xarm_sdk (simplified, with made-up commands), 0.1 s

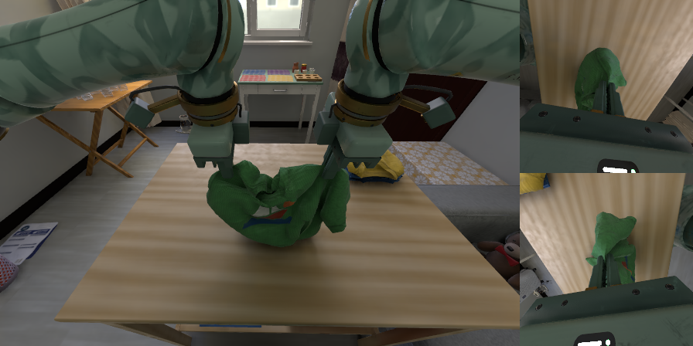R 479 -126 214, 20 0 -98, -98 -1 -20, 4. L 481 60 214, 21 0 -98, 98 1 21, 4. Base. Head 0 41. Camera 235 0 421, 75 0 -66, 0 -100 0
right.set_servo_cartesian([478.6, -126.1, 213.6, -168.6, 0.1, -89.5])
right.set_gripper_position(32)
left.set_servo_cartesian([481.2, 59.6, 213.8, 168.0, 0.1, 90.4])
left.set_gripper_position(29)
base.move(0.0, 0.0, 0.0)
head.move(0.0, 41.3)

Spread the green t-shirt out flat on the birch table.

right.set_gripper_position(55)
left.set_servo_cartesian([481.3, 59.6, 213.9, 168.0, 0.3, 90.5])
left.set_gripper_position(0)
base.move(0.0, -0.1, 0.0)
